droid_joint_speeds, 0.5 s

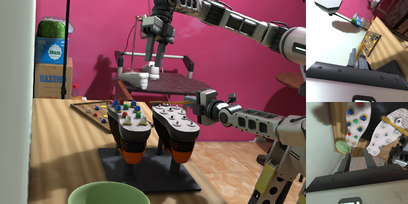R joints 104 16 -96 55 -65 72 -86, 605 -32 1135, 18 43 -88, -79 -47 -39, 40. L joints 55 31 -86 101 -114 -3 -88, 445 -100 990, 33 -94 -9, -20 2 -98, 8. Torso joints 460. Base. Camera 920 1096 1350, -27 -92 -28, -96 24 12

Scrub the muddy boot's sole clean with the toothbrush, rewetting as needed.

[-0.01, -0.01, 0.00, -0.02, 0.00, 0.00, -0.02, 0.64, -0.25, 0.01, 0.23, 0.11, 0.00, 0.16, -0.17, 1.00, 0.001, 0.000, 0.000, 0.000]
